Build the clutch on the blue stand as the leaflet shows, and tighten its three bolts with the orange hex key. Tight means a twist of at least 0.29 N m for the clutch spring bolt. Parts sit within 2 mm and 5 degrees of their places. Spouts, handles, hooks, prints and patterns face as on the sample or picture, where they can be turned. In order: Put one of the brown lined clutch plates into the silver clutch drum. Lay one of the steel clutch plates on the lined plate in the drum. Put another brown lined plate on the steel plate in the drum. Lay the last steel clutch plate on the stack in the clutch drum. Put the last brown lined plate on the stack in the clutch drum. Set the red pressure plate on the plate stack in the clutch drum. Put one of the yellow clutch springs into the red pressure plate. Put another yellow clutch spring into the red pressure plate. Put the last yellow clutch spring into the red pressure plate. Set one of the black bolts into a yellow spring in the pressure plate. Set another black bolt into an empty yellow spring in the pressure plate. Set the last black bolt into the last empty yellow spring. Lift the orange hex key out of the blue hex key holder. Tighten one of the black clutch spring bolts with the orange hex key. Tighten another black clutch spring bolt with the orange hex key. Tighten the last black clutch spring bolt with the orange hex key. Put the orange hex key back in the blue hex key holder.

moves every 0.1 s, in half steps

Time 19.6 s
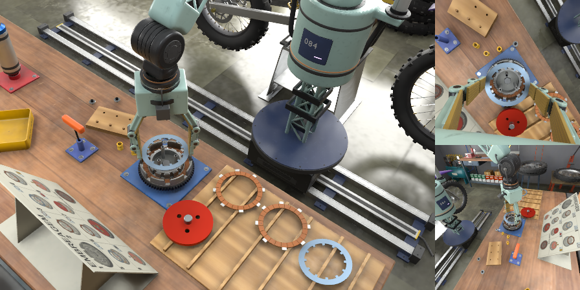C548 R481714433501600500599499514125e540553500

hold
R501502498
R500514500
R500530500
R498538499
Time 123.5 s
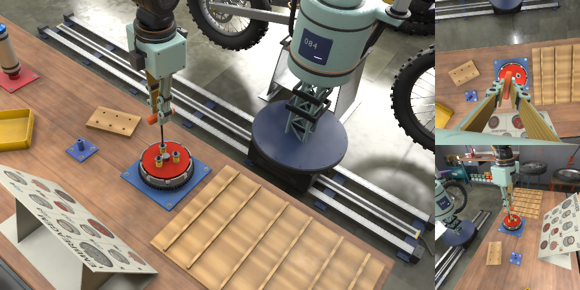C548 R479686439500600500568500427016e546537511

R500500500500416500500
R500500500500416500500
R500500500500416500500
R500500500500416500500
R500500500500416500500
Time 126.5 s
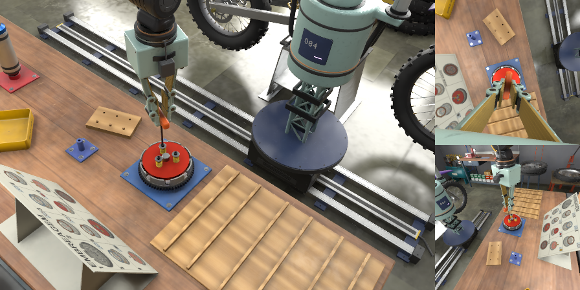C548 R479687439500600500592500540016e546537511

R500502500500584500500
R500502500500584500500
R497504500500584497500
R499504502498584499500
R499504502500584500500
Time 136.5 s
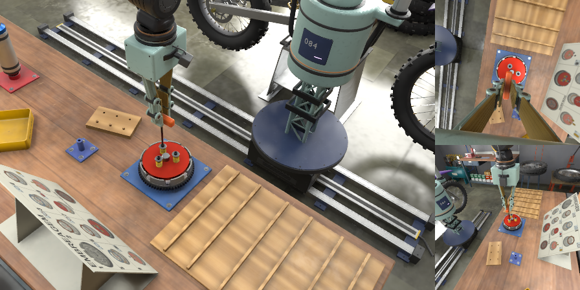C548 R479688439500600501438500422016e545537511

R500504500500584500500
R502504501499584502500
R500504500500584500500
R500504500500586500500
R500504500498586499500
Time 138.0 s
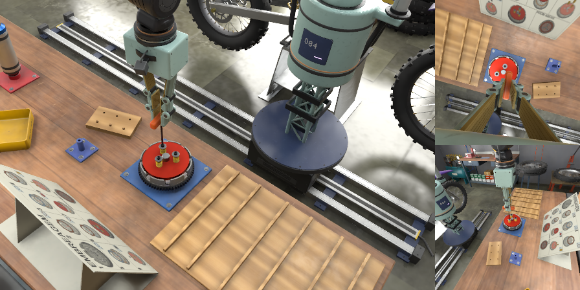C548 R479688439500600500413500548016e545537511

R500494500500496500500
R500492500500472500500
R500492500500440500500
R500498500500420500500
R500500500500414500500
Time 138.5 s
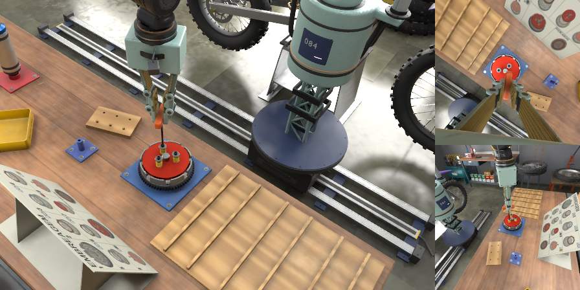C548 R479687439500600500400500507016e546537512

R498500499500416500500
R500500500500416500500
R500500500500416500500
R500500500500416500500
R498498499500418500500
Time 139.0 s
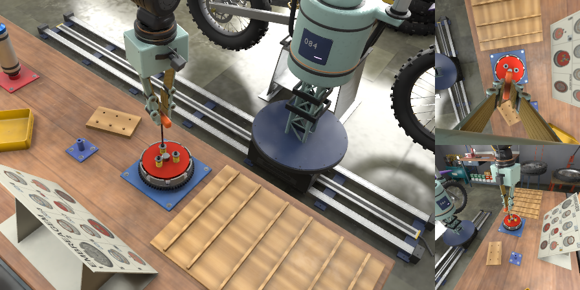C548 R479687439500600500423500436016e546537511

R498500499500416500500
R500500500500416500500
R500500500500416500500
R500500500500416500500
R500500500500416500500
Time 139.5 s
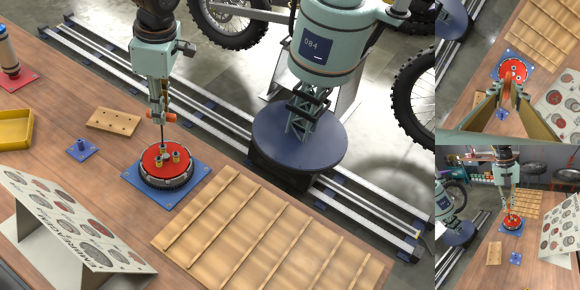C548 R479687439500600500488500401016e546537511

R500500500500416500500
R500498500500416500500
R498500499500416500500
R500502500500416500500
R500500500500416500500
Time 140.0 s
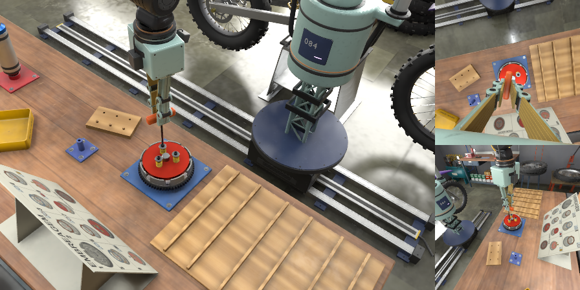C548 R479687439500600500559500419016e545537511

R500500500500416500500
R500500500500416500500
R500500500500416500500
R500500500500416500500
R501500498500416500500
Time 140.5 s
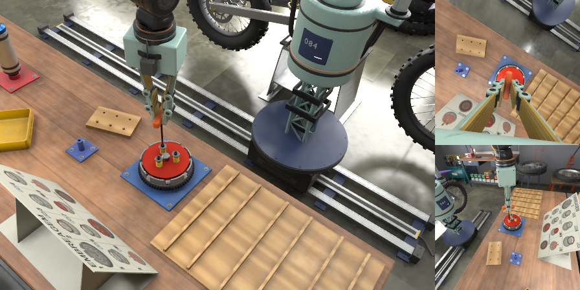C548 R479687439500600500598500482016e545537511

R501500498500416500500
R500500500500416500500
R500500500500416500500
R502500501500416500500
R502500501500416500500
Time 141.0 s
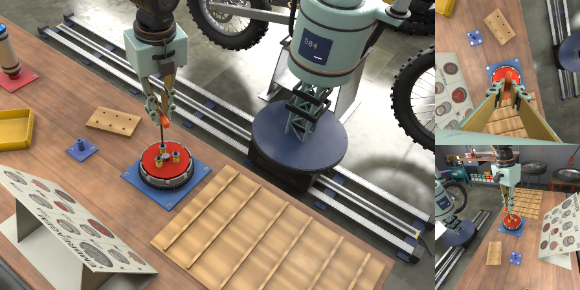C548 R479687439500600500584500555016e546537511

R502500501499416502500
R500500500500416500500
R500498500500416500500
R500498500500416500500
R500500500500416500500
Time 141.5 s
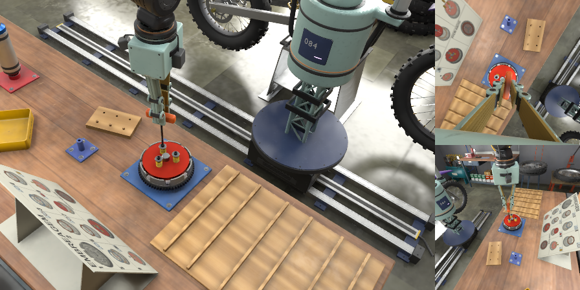C548 R479687439500600500523500597016e546537511

R500500500500416500500
R500504500500440500500
R500510500500472500500
R500510500
hold
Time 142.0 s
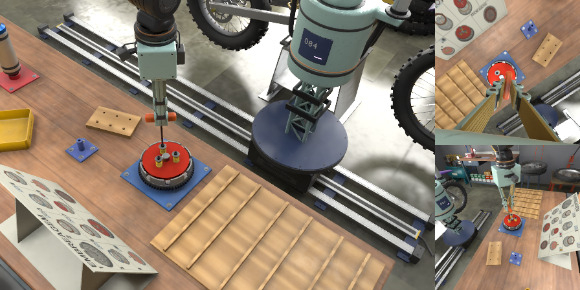C548 R479688439500600500488500599016e545537511

hold
hold
R500502500500534500500
R500502500500568500500
R500502500500584500500
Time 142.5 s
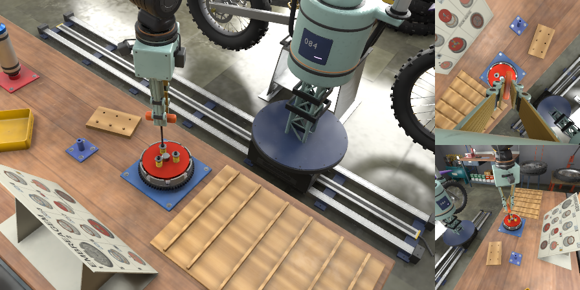C548 R479688439500600500519500598016e546537511

R498502499500584500500
R498502499500584500500
R500502500500584500500
R500502500500584500500
R500502500500584500500
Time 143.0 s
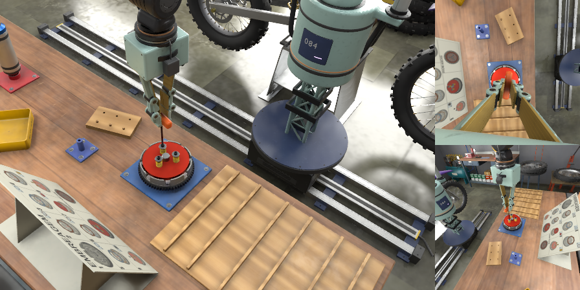C548 R479688439500600500581500559016e546537511

R500502500500584500500
R500504500500584500500
R500504500500584500500
R498504499498584499500
R498504499498586499500
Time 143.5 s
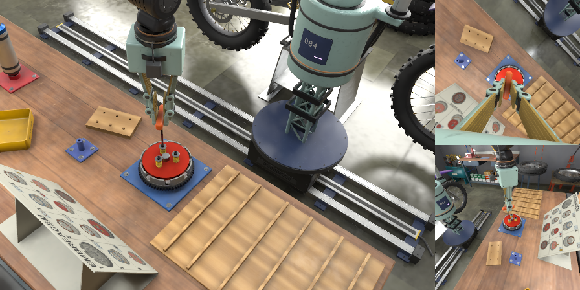C548 R479688439500600500599500487016e545537511

R499504502500584500500
R500504500500584500500
R500504500500584500500
R500504500498584499500
R500506500498584499500
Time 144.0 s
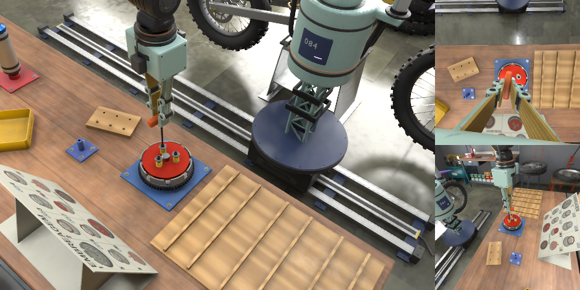C548 R479688439500600500563500422016e545537511

R500506500500584500500
R500506500500584500500
R500506500500584500500
R499506502498584499500
R499506502498584499500
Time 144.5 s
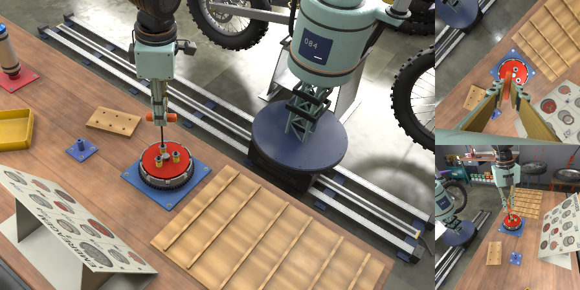C548 R479688439500600500492500400016e545537511

R500506500500584500500
R500506500500586500500
R502506501499584502500
R500506500498584499500
R500506500500584500500
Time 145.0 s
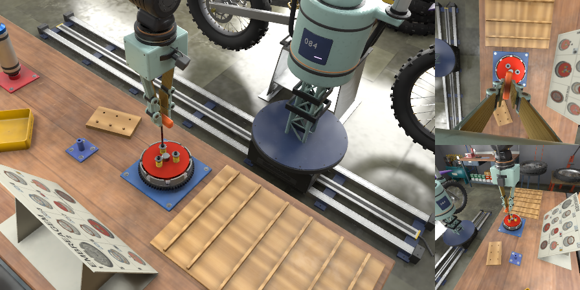C548 R479688439500600500426500433016e545537511

R500506500500584500500
R500506500500584500500
R500506500498584499500
R500506500500584500500
R500506500500584500500
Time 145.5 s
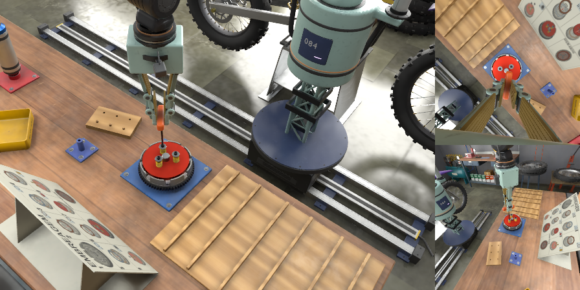C548 R479688439500600500400500502016e545537511

R502506501499586502500
R500506500500582500500
R500506500500554500500
hold
hold
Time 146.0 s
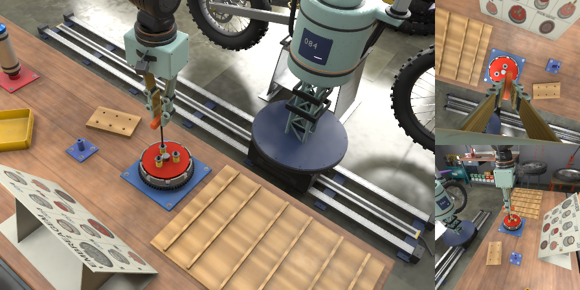C548 R479688439500600500412500548016e545537511

hold
R500498500
R500492500500494500500
R500492500500466500500
R500494500500434500500
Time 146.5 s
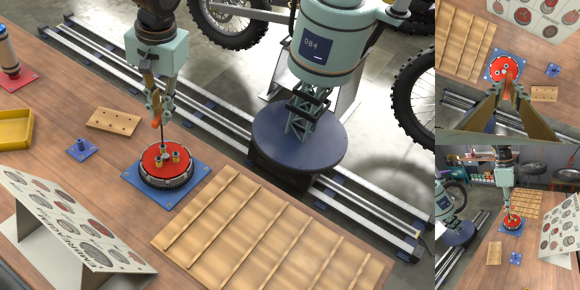C548 R479687439500600500406500533016e546537512

R498500499500418500500
R500500500500416500500
R500500500500416500500
R500500500500416500500
R498498499500416500500
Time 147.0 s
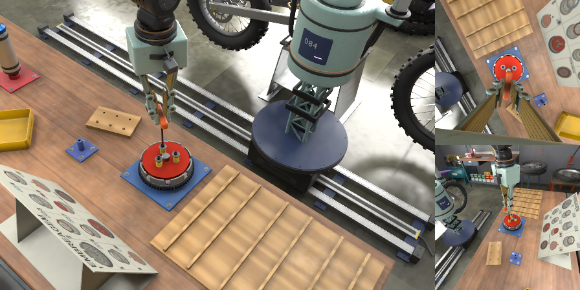C548 R479687439500600500409500459016e546537512

R498500499500416500500
R500500500500416500500
R500500500500416500500
R500500500500416500500
R498500499500416500500
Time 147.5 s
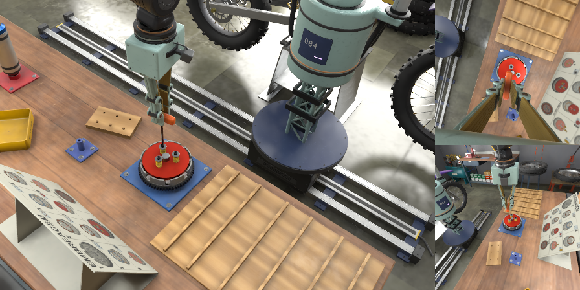C548 R479687439500600500462500408016e545537512

R500500500500416500500
R500500500500416500500
R500500500500416500500
R498500499500416500500
R500500500500416500500
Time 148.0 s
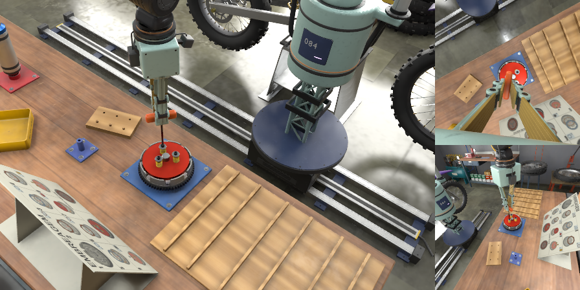C548 R479687439500600500536500407016e545537511

R500500500500416500500
R500500500500416500500
R500500500500416500500
R500500500500416500500
R500500500499416502500
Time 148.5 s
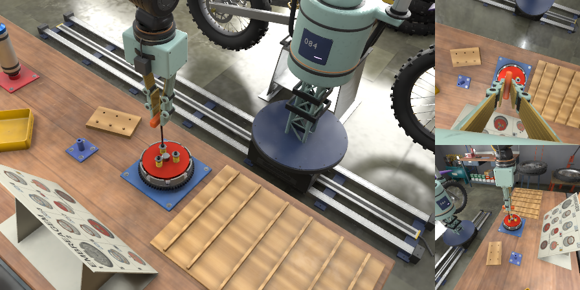C548 R479687439500600500590500457016e545537511

R501500498499416502500
R503500500500416500500
R500500500500416500500
R500500500500416500500
R500500500500416500500
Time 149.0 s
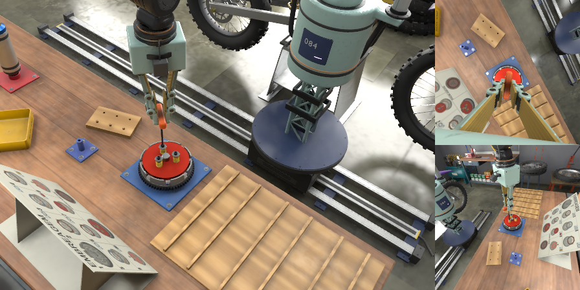C548 R479687439500600500595500531016e546537511

R500500500500416500500
R500500500500416500500
R500500500500416500500
R502500501500416500500
R502500501500416500500
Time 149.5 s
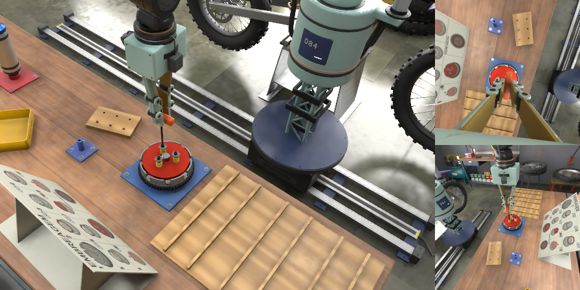C548 R479687439500600500548500588016e545537511

R500500500500416500500
R500500500500416500500
R500500500500420500500
R500504500500446500500
R500510500500478500500
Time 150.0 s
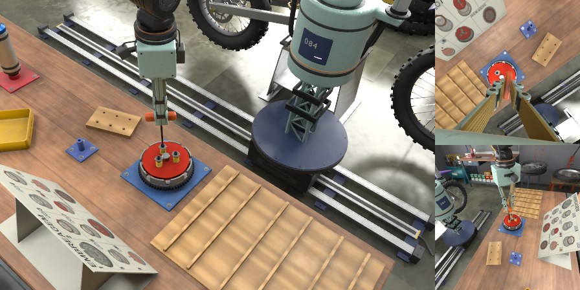C548 R479687439500600500488500599016e546537511

hold
hold
hold
R500502500500500500500
R500502500500514500500
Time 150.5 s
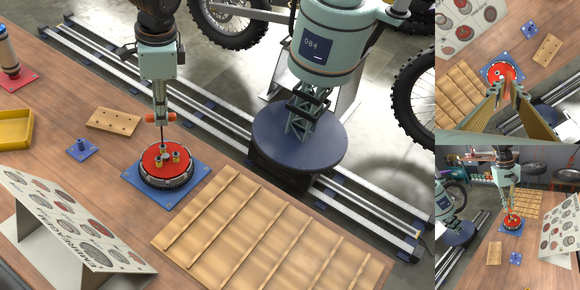C548 R479688439500600500488500599016e545537511

R500502500500546500500
R500502500500574500500
R500502500500584500500
R500502500500586500500
R500502500500586500500
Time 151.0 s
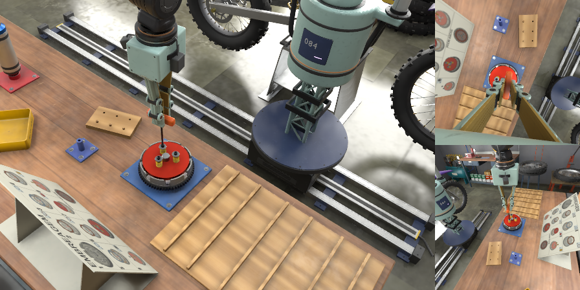C548 R479688439500600500552500586016e546537511

R498502499500586500500
R498502499500584500500
R498502499500584500500
R500504500500584500500
R500504500500586500500
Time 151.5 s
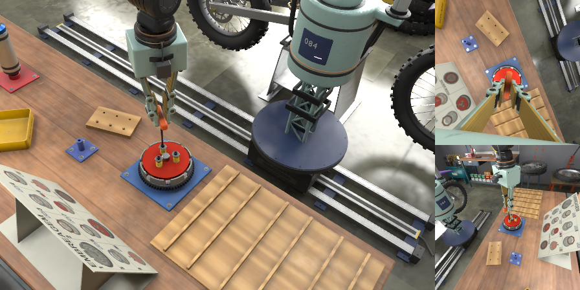C548 R479688439500600500597500526016e545538511

R500504500500584500500
R499504502500584500500
R499506502500584500500
R499506502500584500500
R500506500500584500500
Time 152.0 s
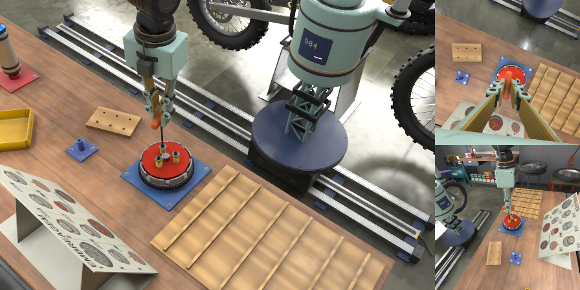C548 R479688439500600500588500453016e545538511

R500506500500584500500
R500506500500584500500
R500506500500584500500
R499506502500584500500
R499506502500584500500
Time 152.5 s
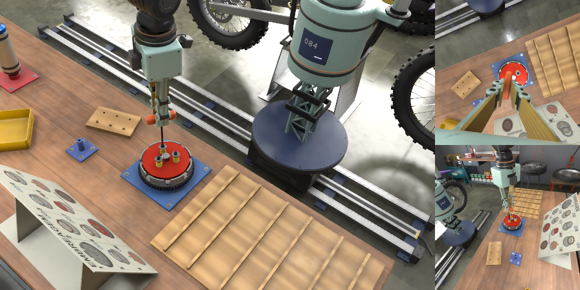C548 R479688439500600500531500405016e545538511

R500506500500586500500
R502506501499586502500
R502506501500584500500
R500506500500584500500
R500506500500584500500
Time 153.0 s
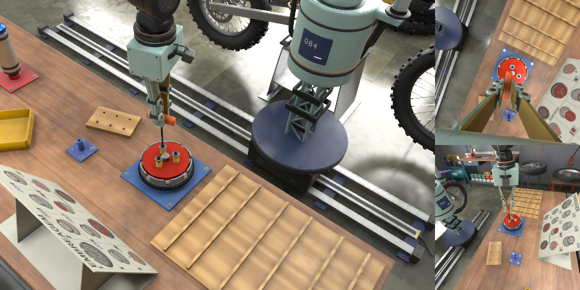C548 R479688439500600500458500409016e545538511

R500506500500586500500
R500506500500586500500
R500506500500586500500
R502506501499586502500
R502506501499572502500
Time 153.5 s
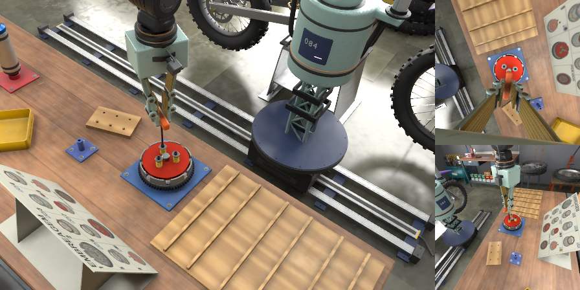C548 R479688439499600500408499461016e545537511

R500506500500552500500
R498500499500486500500
hold
hold
hold
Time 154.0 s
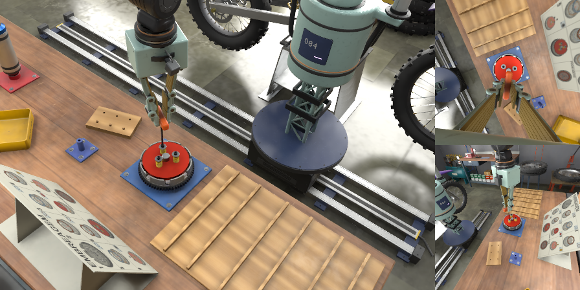C548 R479688439500600500408500460016e545537511

hold
R500502500500530500500
R500502500500556500500
R500502500499546502500
hold
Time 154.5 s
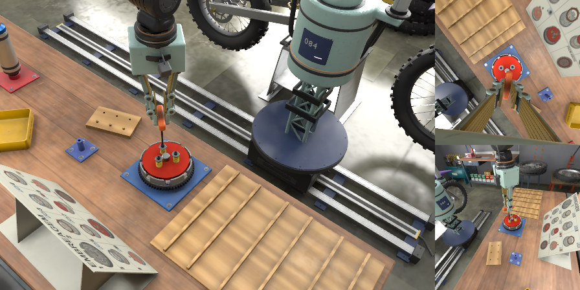C548 R479688439500600500401500484016e545537511

hold
hold
R500502500500496500500
R500502500500488500500
R500502500502490501500
